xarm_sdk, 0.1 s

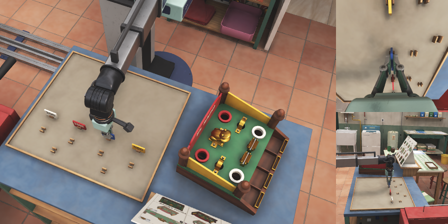R 106 -761 53, 0 0 -100, 0 -100 0, 4. Base. Camera 468 -1203 1147, -16 48 -86, 93 37 4
arm.set_servo_cartesian([106.0, -760.8, 52.7, 179.9, 0.0, 0.2])
arm.set_gripper_position(33)
base.move(0.0, 0.0, 0.0)

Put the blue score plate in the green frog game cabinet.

arm.set_servo_cartesian([112.4, -761.4, 109.7, 179.9, 0.0, -1.3])
arm.set_gripper_position(4)
base.move(-0.1, 0.0, 0.0)
